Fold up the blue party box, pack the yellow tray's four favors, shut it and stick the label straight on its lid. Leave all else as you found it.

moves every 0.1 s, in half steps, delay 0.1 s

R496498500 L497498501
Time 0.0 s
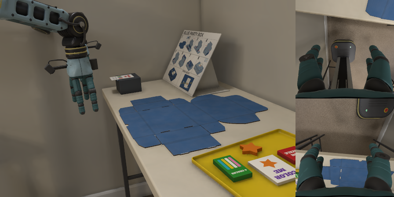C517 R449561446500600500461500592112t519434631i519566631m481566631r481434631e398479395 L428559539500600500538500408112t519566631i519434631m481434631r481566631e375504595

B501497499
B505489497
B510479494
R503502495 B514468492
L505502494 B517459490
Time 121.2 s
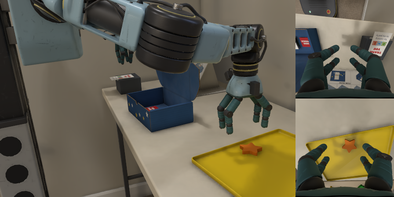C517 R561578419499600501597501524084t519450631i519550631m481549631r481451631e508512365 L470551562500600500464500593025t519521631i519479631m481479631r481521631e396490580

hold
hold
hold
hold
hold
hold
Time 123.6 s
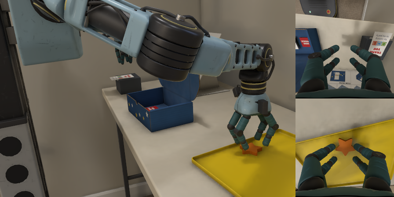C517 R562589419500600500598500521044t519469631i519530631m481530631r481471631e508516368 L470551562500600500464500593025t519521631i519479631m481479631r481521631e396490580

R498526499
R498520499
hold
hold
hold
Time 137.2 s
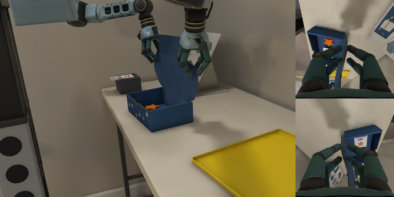C517 R532549472497596527401501488012t519484631i519512631m481511631r481487631e518488383 L504549542517596478580499560006t519510632i519488631m481487631r481511631e421497573

R470498499500568500500i500495500m500494500r500504500 L477498478500434500500i500505500m500500499r500494500
R465498503500586500500i500495500m500500499r500504500 L478498472500414500500i500505500m500500499r500494500
R464500510500598500500i500495500r500504500 L481500466500402500500t500498499i500503500m500502499r500498500
R464500514502604501500m500500499r500504500 L484500464498396499500t500494498i500504498m500509498r500496498
R466498521503608499500r500504500 L489500462498392499500t500490496i500508495m500514495r500492495
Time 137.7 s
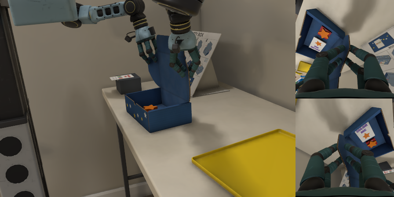C517 R526549473513596524412501547008t519481632i519505631m481511631r481492631e516492384 L500549537526596492532499595003t519514632i519494631m481487631r481505631e416499572

R468498525503608499500t500504499i500498499m500496499r500502499 L495498460498392499500t500488495i500510494m500516494r500489494
R467502527504608495500t500508498i500493497m500491497r500506497e493536570 L496500458499392493500
R466506526508600488500t500511496i500489494m500487494r500511494 L492504456501400485500t500491497m500512495r500489494
R455514510517572473500i500490494r500513493 L475514459506428469500r500489494
R447524495522538458500i500493496 L459524465513462455500m500510495
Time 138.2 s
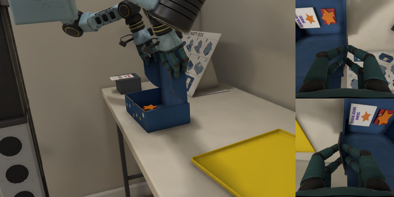C517 R520550477533594511466501594000t519485630i519500629m481506630r481492631e514500396 L499550530532594514460500592000t519510631i519496629m481492631r481506631e419509565

R442534483525514448500m500491496r500513494 L448534471520486445500
R441542481525502443500 L444544473522498440500
R445552480525500439500 L448552475525502439500
R450560480524498436500 L449558476526504437500
R454566480521494437500e459548516 L455564478529508439500
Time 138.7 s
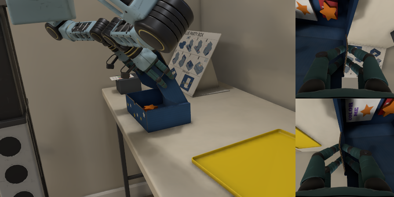C517 R509558474569568524471496596000t518486630i519501629m481506630r481492631e507509395 L489558525566568531454504589000t519510631i519496629m481491630r481506630e400509563

R460566481518490440500 L458564480531512444500
R474548485511490459500t500504499i500491495m500492497 L470546484523512462500
R488528492504492478500i500490495
Ri500489494r500514494
Rm500493497 Li500510495m500508497
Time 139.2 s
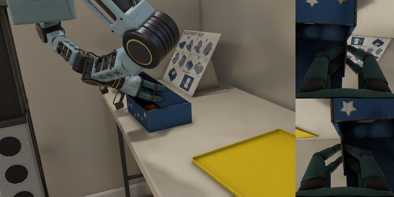C517 R504565472584544532466496594000t518487630i519502629m481505630r481491631e502515397 L483566523583544535460503592000t519510631i519495629m481492630r481506630e394512558

Ri500488494m500494497r500515493
hold
Rt500502499i500494497m500497499r500508497
R499504497t500501500i500501500m500500501r500501500
Rt500498500i500502500m500502500r500498500
R497502496t500496500i500504500m500504500r500496500
R495500496t500492500i500514500m500512500r500492499
R491496496t500493500i500514501r500492499
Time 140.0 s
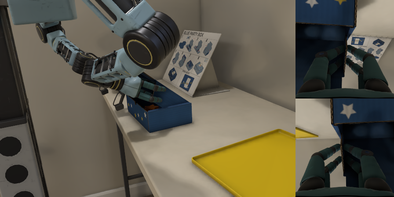C517 R503566472584544533465497594009t518482630i519507630m481510630r481486631e501515397 L484566523583544534460503592000t519509631i519495629m481492630r481506630e394512558

R471486486498500499500t500498501m500509501r500495500 Lr500487494
R436470472496500498500t500502501i500506501e468522483
R425464467495500497500e455530474
R442472472t500501500e457526473
R480486464498500499500m500501500e470512452
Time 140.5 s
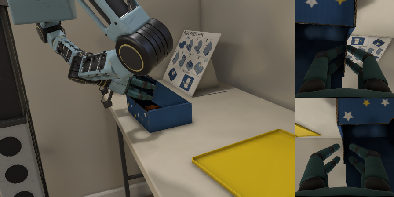C517 R493561467584544532465499594021t518481631i519518631m481518631r481481631e496519394 L483566523583544534460503592000t519509631i519495629m481492630r481506630e394512558

R516498434498500504500e489486415
R555504418492498516500e518448389
R587500424485492537500e544408384
R598482458477474553500e561374390
R582454499470444559500e565350405
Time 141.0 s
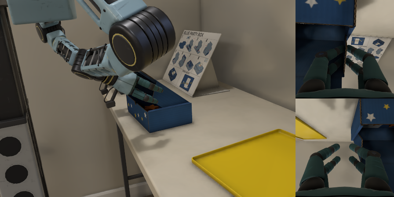C517 R504561454573561531460501592021t518481631i519518631m481519631r481481631e501507373 L484566523583544534460503592000t519509631i519495629m481492630r481506630e394511558

R553430537463416555500
R530418563457400544500
R510420582449394529500
R496426598440394514500
R481436609433394501500
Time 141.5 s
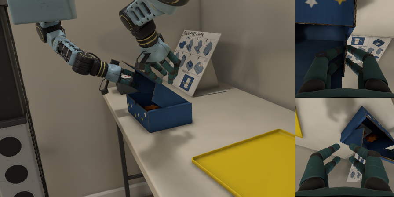C517 R511547466526589536411508545021t518481631i519519631m481519631r481481631e516482374 L484566523583544535460503592000t519509631i519495629m481492630r481506630e394511558

R472444615429394491500
R461446619436402485500
R452446628448414484500e506444711
R456456610464436487500
R470472568482462491500
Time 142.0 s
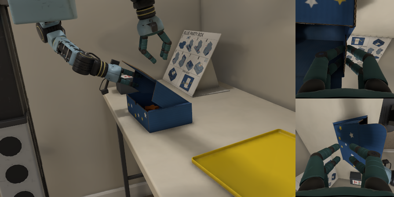C517 R504536492519598509406520473021t518481631i519519631m481519631r481481631e523471417 L484566523583544534460503592000t519509631i519494629m481491630r481506630e394512558

Lt499494498i501511495m501508497r501486493
hold
hold
Li501513494m501508497r501487494
hold
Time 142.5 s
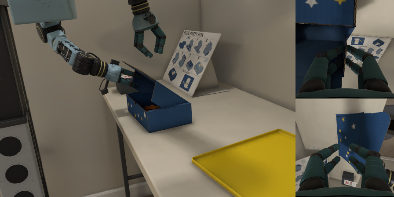C517 R502535495520598507409521465021t518481631i519519631m481519631r481481631e522470422 L484566523583544534460503592000t518509631i519494630m481491631r481506630e394511558

hold
R501500498 Li501511494
hold
hold
Li501512494
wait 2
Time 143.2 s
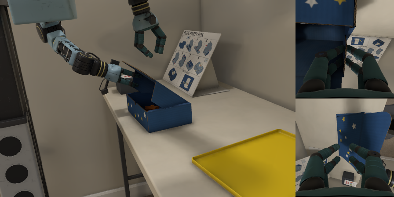C517 R502535495520598508409521466021t518481631i519519631m481519631r481481631e522470422 L484566523583544534460503592000t518509631i519494630m481491631r481505630e394511558

R499500497t500488500i500512500m500512500r500488500 L497500496t500497499i500506497m500504499r500493497
R497502496t500476500i500524500m500524500r500477500 Lt500499500i500499500m500499500r500499500
Rt500467500i500534500m500534500r500467500 L495498496t500502500i500498500m500498500r500502500
R495502496t500464500i500537500m500537500r500463500 L495498496t500504500i500496500m500496500r500504500
Rt500475499i500528499m500527499 L494496495t500510500i500490501m500491500r500512500
R495502496 L486492493i500490501m500492500r500513500
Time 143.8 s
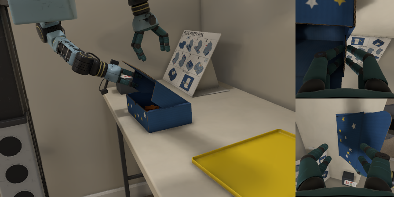C517 R502535495520598508408521466098t518441632i519555632m481555633r481444633e522470422 L483566523583544534460503592005t518512631i519491630m481488631r481509631e393511558

Rm500509498 L457476484504506500500t500505500r500509500
Ri500505499m500504499r500498499 L431462474506510501500i500496500m500498500r500504500
R495502496 L434466475i500498500
R494504495i500501500 L456478490
R487516494498500504500 L467492531
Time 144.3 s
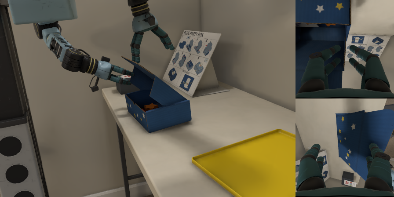C517 R501536495520598508408521466112t518434631i519567631m481567631r481434631e522470422 L472560519584544532465500593021t518519631i519482631m481481631r481519631e388506561

R480530491497500507500m500499500 L474502574500500504500
R474540490496500509500 L496508602493500523500
R472542489495500511500 L524508611486498544500
R474544490497500512500 L557496598479494559500
R477546489497500512500i500499500 L578480577474488568500
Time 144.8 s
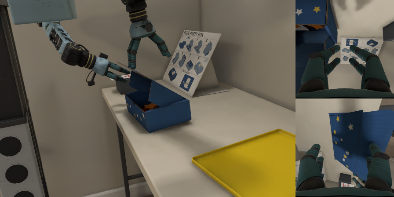C517 R497543493514599504407515465112t518434631i519567631m481566631r481434631e522475423 L472562537576558530464499593021t518519631i519481631m481481631r481519631e391490573

R477546487497500512500 L591470561473486571500
R477546487497500512500 L594468549472486573500
R478548490497500512500 L602474528470486572500
R480550491497500512500 L609484503469486574500
R482550491497500512500m500501500 L623496470470488572500
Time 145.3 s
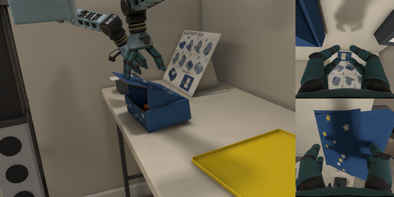C517 R492553491505600501406505465112t518434631i519566631m481565631r481434631e520481423 L492559550533592522455495589021t518519631i519481631m481481631r481519631e411497573

R485550490497500512500 L630508442472490569500
R486550491497500512500 L616524414479492554500
R486550491498500510500i500501500 L592540395487494536500
R486550493497500507500 L567556383496498518500
R486548493497500505500 L549564384
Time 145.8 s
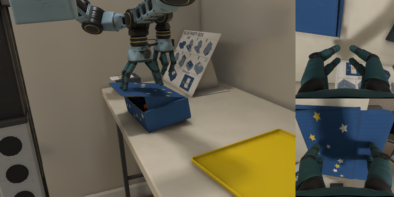C517 R489565490495600498406495465112t518434631i519567631m481567631r481434631e518488423 L517565534490599505452491587021t518519631i519481631m481481631r481519631e449507553

R489534495 L529550416
Ri500499500 L513528455
L502512486
Rm500499501
hold
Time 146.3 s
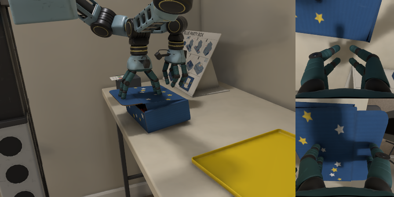C517 R488569489494600497407493465112t518434631i519566631m481566631r481434631e517490423 L521571523490599506452490587021t518519631i519481631m481481631r481519631e454509545

hold
hold
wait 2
Rm500500499 L496500498
hold
hold
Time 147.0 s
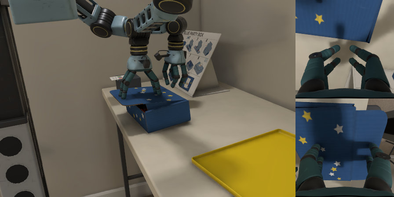C517 R488569490494600497407493465112t518434631i519566631m481565631r481434631e517490423 L520571523490599506452490587021t518519631i519481631m481481631r481519631e454509545

hold
Ri500501500m500501500 L487510496t500506500i500494500m500494500r500506500
L477522493t500518500i500482500m500482500r500518500
Rm500501500 L475528492t500529500i500471500m500471500r500528500
R496502498m500501500 L481528493t500535500i500464500m500464500r500536500
R487512496502500496500 L489524495t500531499i500467500m500467500r500533500
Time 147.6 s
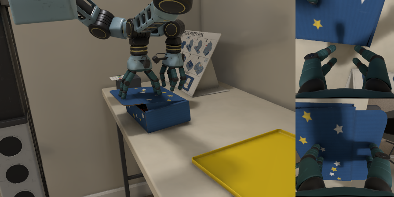C517 R488569490494600497407493465112t518434631i519566631m481566631r481434631e517490423 L517575522490599506452490587075t518547632i519456632m481456632r481544632e451511545

R478522494504500491500 L493518497m500478499r500522499
R479528492506500487500 L496510498i500489499
R485528495505500485500
R491526496508500479500 Lt500502500
R494522499511500472500
